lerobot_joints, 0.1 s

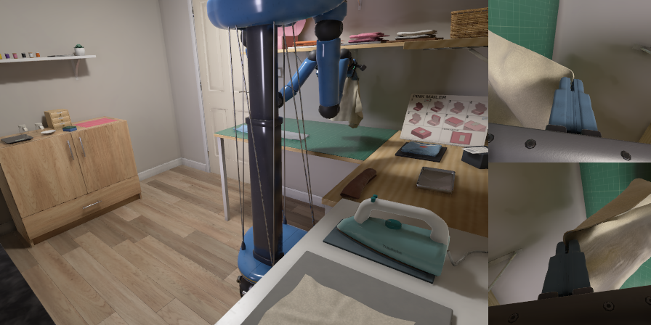R joints -9 5 140 -7 -90 -85, 539 -173 1203, 82 0 -57, -57 0 -82, 2. L joints -39 15 126 -31 -92 -66, 540 -12 1204, 82 0 -57, 57 0 82, 2. Torso joints 787. Base. Camera -1204 -821 1380, 70 62 -36, 65 -76 -6
{"right_j1.pos": -8.8, "right_j2.pos": 4.7, "right_j3.pos": 140.2, "right_j4.pos": -7.3, "right_j5.pos": -90.2, "right_j6.pos": -85.0, "right_grip.pos": 2, "left_j1.pos": -39.3, "left_j2.pos": 14.8, "left_j3.pos": 125.9, "left_j4.pos": -31.1, "left_j5.pos": -92.4, "left_j6.pos": -66.3, "left_grip.pos": 2, "t1.pos": 786.8, "forward.pos": 0.0, "left.pos": 0.0, "turn_left.pos": 0.0}

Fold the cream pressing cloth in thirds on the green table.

{"right_j1.pos": -10.3, "right_j2.pos": 6.5, "right_j3.pos": 139.3, "right_j4.pos": -9.2, "right_j5.pos": -84.2, "right_j6.pos": -84.2, "right_grip.pos": 3, "left_j1.pos": -37.6, "left_j2.pos": 15.3, "left_j3.pos": 126.3, "left_j4.pos": -32.5, "left_j5.pos": -86.2, "left_j6.pos": -67.7, "left_grip.pos": 5, "t1.pos": 786.8, "forward.pos": 0.1, "left.pos": 0.1, "turn_left.pos": 0.0}
